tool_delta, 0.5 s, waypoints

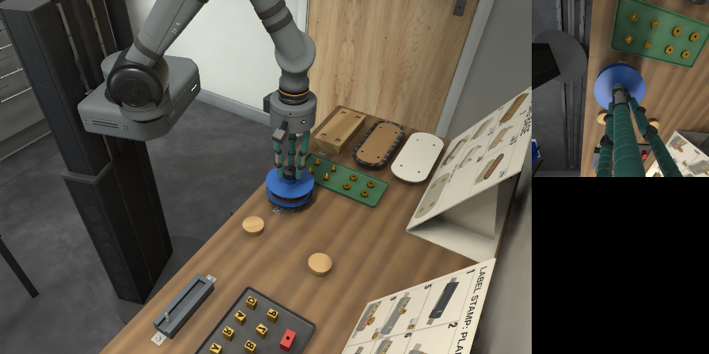R 56 645 743, 0 100 -1, 93 0 37, 35. Base. Camera 746, 0 67 74, 100 1 0

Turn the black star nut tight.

R500500500500500628489 B500500500
